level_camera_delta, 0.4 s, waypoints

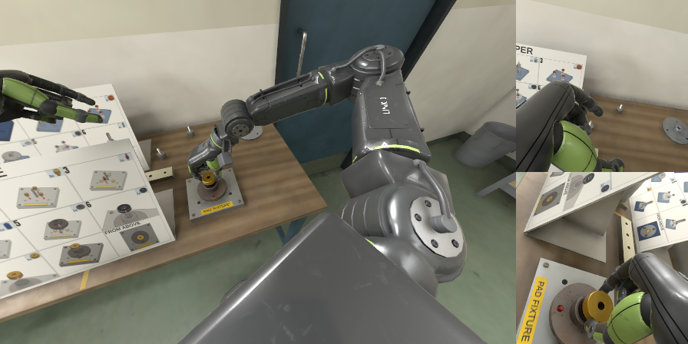R -150 421 318, 0 100 -1, -100 0 0, 20, tips 15 23 124, 14 71 125, 6 44 64, -10 41 57, -21 41 52. L -325 181 304, 57 68 46, 63 0 -78, 40, tips 15 -9 124, 15 -85 125, 6 -43 74, -10 -40 66, -22 -39 59. Base. Head -39 51. Camera 1417, 0 78 63, 100 0 0

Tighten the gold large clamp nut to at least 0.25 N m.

R500500499500569499485t503513498i502485497m500500499r499502498l500500499 L500500500t500499500m500499499r500500500l501500499 B500500500 E501500
